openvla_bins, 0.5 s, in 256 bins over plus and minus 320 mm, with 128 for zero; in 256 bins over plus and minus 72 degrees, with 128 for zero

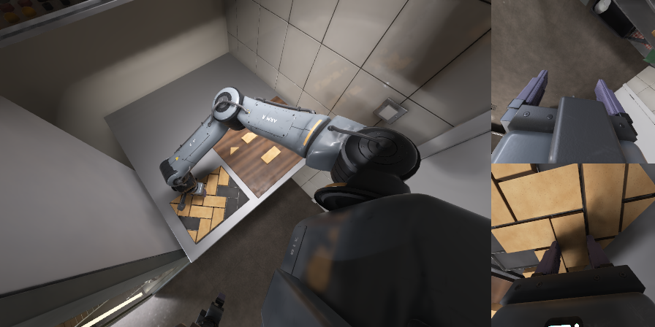R -232 148 808, 0 39 92, -100 -9 4, 51. L -117 571 632, 0 39 92, 43 -83 35, 94. Base. Head -64 67. Camera 842, 0 -39 -92

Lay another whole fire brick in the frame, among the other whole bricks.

128 128 129 128 128 128 181 128 128 128 128 128 128 255 128 128 128 128 128
